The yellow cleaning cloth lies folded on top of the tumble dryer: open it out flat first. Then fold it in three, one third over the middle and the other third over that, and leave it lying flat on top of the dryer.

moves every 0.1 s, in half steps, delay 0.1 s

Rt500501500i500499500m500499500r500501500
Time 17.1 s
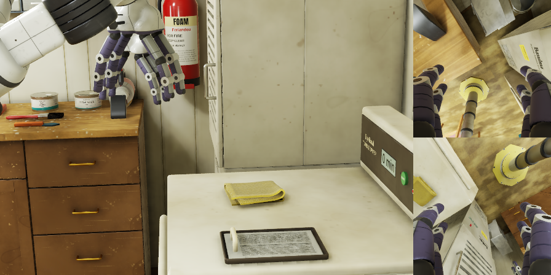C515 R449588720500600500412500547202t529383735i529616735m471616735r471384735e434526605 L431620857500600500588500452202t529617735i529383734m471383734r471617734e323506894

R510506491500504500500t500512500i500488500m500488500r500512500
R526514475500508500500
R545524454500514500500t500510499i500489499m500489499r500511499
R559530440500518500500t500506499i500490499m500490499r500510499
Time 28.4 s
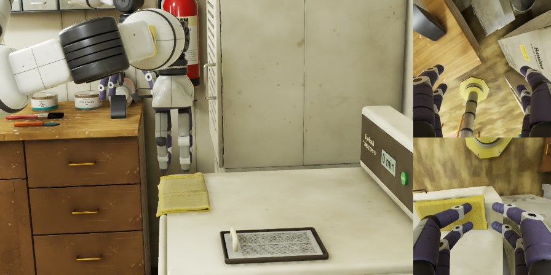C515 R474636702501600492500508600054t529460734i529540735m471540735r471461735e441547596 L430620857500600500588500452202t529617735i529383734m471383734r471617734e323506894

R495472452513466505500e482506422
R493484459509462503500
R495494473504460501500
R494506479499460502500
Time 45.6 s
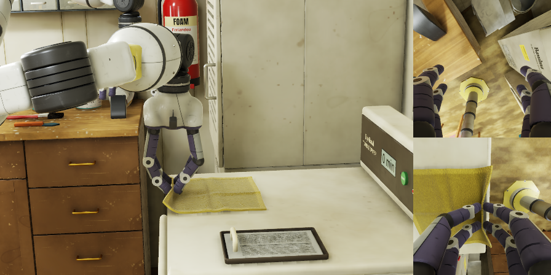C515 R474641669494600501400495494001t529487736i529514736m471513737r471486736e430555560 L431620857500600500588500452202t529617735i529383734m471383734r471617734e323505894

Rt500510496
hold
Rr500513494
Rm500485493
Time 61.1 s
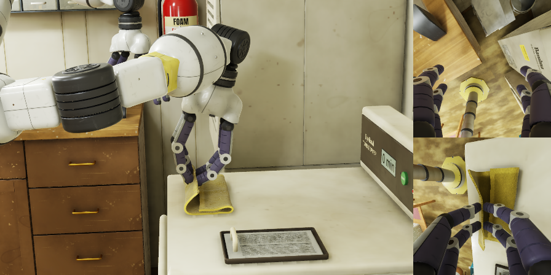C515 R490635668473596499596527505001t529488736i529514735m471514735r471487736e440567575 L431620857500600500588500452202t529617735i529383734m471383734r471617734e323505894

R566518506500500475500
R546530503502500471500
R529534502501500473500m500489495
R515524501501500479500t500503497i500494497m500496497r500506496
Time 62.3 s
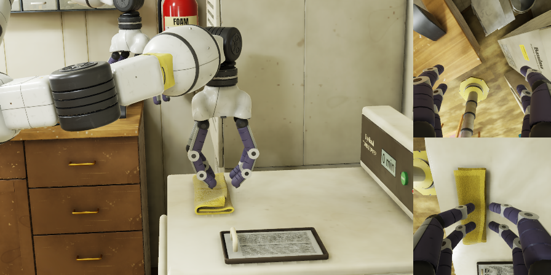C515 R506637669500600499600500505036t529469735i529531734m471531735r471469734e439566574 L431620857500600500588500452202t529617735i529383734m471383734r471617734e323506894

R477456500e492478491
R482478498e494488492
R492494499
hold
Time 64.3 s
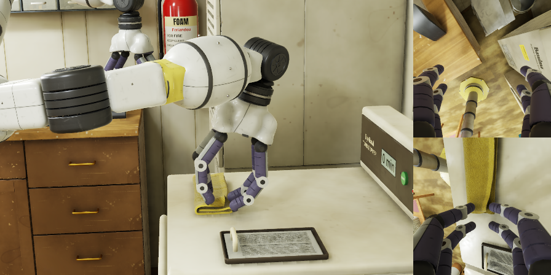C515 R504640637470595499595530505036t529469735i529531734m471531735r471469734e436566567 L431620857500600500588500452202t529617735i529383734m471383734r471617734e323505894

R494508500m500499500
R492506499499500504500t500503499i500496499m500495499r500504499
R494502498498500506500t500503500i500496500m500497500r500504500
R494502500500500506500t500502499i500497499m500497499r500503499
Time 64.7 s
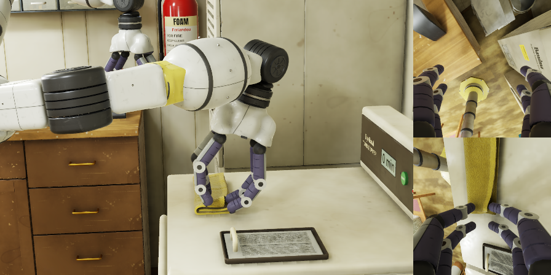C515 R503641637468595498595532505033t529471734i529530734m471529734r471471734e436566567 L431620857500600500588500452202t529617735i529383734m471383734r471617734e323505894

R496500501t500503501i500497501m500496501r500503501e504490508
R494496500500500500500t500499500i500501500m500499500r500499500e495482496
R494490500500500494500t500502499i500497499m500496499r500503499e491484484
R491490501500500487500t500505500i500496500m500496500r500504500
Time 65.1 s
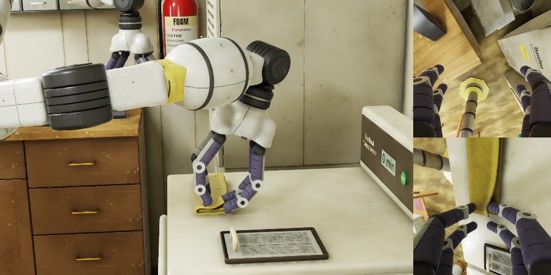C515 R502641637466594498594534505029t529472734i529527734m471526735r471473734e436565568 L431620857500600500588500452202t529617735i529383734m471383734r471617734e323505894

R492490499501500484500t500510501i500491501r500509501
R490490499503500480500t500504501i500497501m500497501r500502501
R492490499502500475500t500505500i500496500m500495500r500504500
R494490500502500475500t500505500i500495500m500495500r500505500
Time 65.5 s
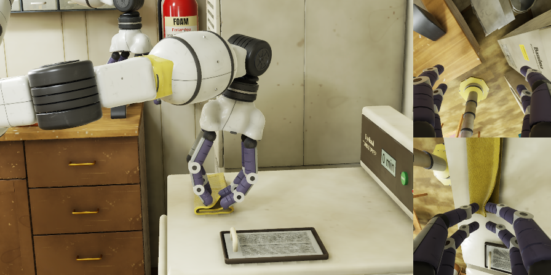C515 R501639637479598498598521505016t529480735i529521735m471522735r471479735e432563560 L431620857500600500588500452202t529617735i529383734m471383734r471617734e323506894

R496490499503500478500m500494500r500505500
R496492499504500482500t500505500i500495500m500495500r500505500
R498494499503500486500t500505500i500495500m500495500r500505500
R497496501501500490500t500505500i500495500m500494500r500505500
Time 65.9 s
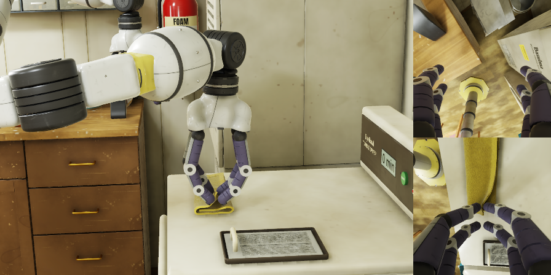C515 R501637637495600499600505505004t529486735i529516735m471515735r471484735e427561551 L431620857500600500588500452202t529617735i529383734m471383734r471617734e323506895

R500498500503500492500t500506500i500494500m500495500r500505500
R498500499501500496500t500507499i500493499m500494500r500505500
Rt500503499i500497499m500494500r500506500
R500502500500500500500t500502498m500494499r500507499
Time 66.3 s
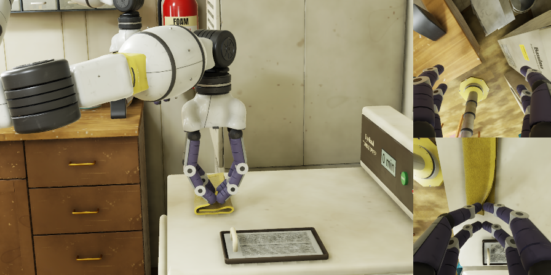C515 R501637637500600499600500505001t529488736i529515736m471511736r471488736e424561547 L431620857500600500588500452202t529617735i529383734m471383734r471617734e323506894

Rt500506498i500493498m500495498r500504498
R500500500t500509497i500489496m500491496r500508496
R506502500500500506500t500512496i500485494m500487494r500512494
R522510499500500517500
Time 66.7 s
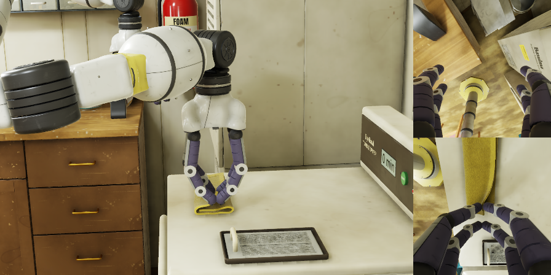C515 R501637637500600499600500505001t529489736i529515736m471510736r471489736e424561547 L431620857500600500588500452202t529617735i529383734m471383734r471617734e323505894

R530522498502500520500
R528530499500500513500e522512533
R515526501499500502500t500509496i500487495m500491495r500509496e508502513
R506512502500500494500t500498497i500498496m500502497r500499497e496496494
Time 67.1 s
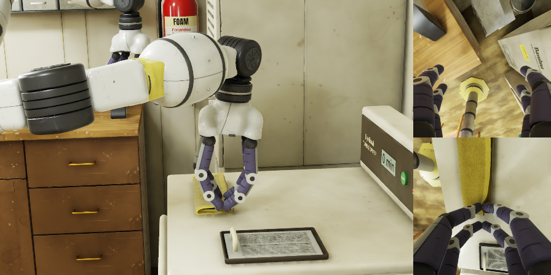C515 R505642636488599500599512505000t529489736i529515736m471509736r471489735e429563554 L431620857500600500588500452202t529617735i529383734m471383734r471617734e323505894

R504500499499500489500t500486498i500511498m500516499r500486499e491500484
R504496499499500489500t500481499i500516499m500520500r500481500
R506494500501500490500t500483500i500516501m500518501r500483501
R506490500502500488500t500492500
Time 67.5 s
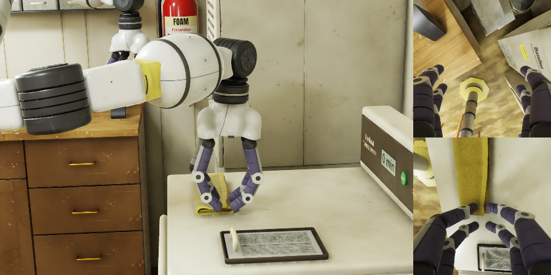C515 R507642636494600500600506505027t529473735i529526734m471525734r471475734e429563553 L431620857500600500588500452202t529617735i529383734m471383734r471617734e323505894

R506478500501500490500t500498500i500503500
R504458499m500501500
R497446501
R483448500e489472494
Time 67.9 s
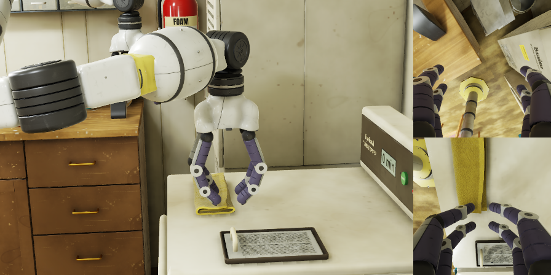C515 R508636636500600501600500505037t529469734i529531735m471531735r471469734e427561551 L431620857500600500588500452202t529617735i529383734m471383734r471617734e323505894

R475462498
R484482499
hold
hold
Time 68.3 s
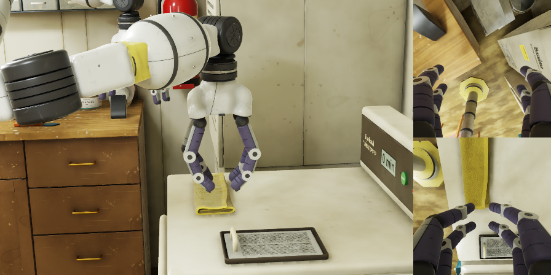C515 R504629636501600501600499505037t529469734i529531735m471531735r471469734e425557549 L431620857500600500588500452202t529617735i529383734m471383734r471617734e323505894

hold
R491480501t500489500i500511500m500511500r500489500
R478462501t500483500i500517500m500517500r500483500
R456450504t500486500
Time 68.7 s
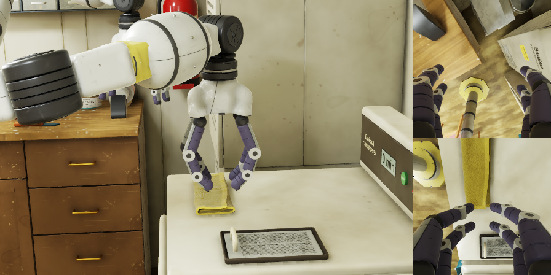C515 R504627636500600501600500505048t529463735i529536735m471536735r471464734e425557549 L431620857500600500588500452202t529617735i529383734m471383734r471617734e323505894

R435450503
R424450506
R418448506e472470476
R415448507
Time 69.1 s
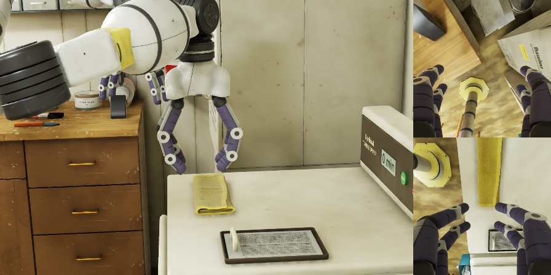C515 R490617637501600500600499505070t529453735i529548735m471548735r471453735e420553544 L431620857500600500588500452202t529617735i529383734m471383734r471617734e323506894

R417448507
R422454505
R428458505
R441464505
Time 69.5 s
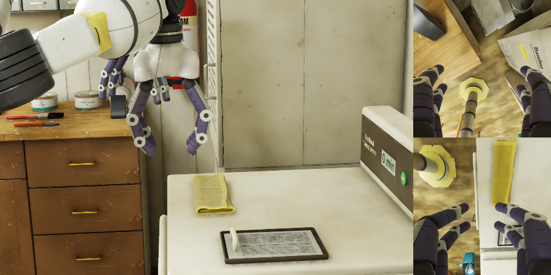C515 R473607639502600500600498505070t529452735i529548735m471548735r471452735e414548539 L431620857500600500588500452202t529617735i529383734m471383734r471617734e323506895

R456472504
R476484502
Re499490504
hold
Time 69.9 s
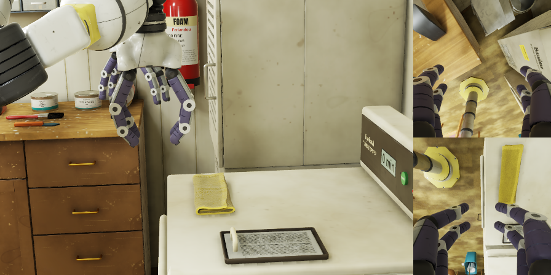C515 R466602639501600501600499505070t529452735i529548735m471548735r471452735e412546537 L431620857500600500588500452202t529617735i529383734m471383734r471617734e323506894

hold
hold
hold
hold
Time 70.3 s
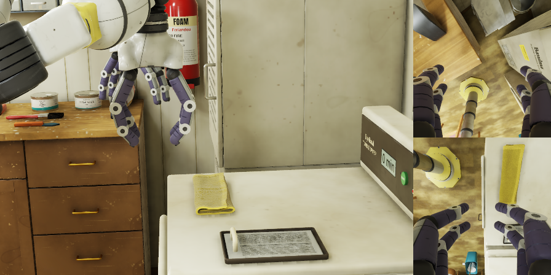C515 R466602639500600501600500506070t529452735i529548735m471548735r471452735e412545538 L431620857500600500588500452202t529617735i529383734m471383734r471617734e323505894

hold
hold
hold
hold
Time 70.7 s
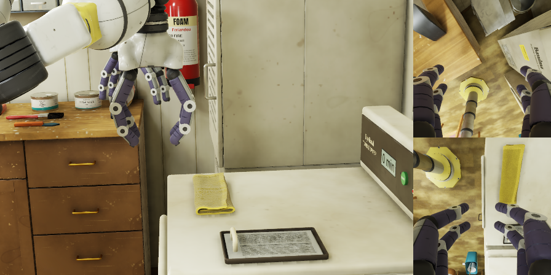C515 R466602639500600501600500506070t529452735i529548735m471548735r471452735e412545538 L431620857500600500588500452202t529617735i529383734m471383734r471617734e323505894

hold
hold
hold
hold
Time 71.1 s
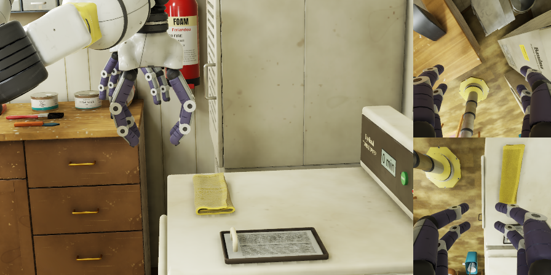C515 R466602639500600501600500506070t529452735i529548735m471548735r471452735e412545538 L431620857500600500588500452202t529617735i529383734m471383734r471617734e323506894

done
